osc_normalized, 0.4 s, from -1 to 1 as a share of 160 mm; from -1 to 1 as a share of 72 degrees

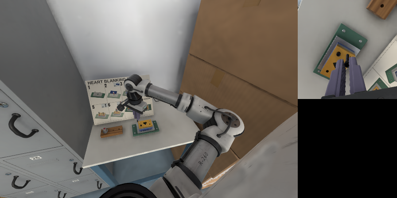R 617 -157 129, 1 0 -100, 86 50 1, 8. Base. Camera 246 -40 571, 69 -36 -63, -47 -89 0

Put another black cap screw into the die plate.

[-0.118, -0.270, -0.040, -0.010, -0.003, 0.517, 1.00, 0.000, 0.000, 0.000]
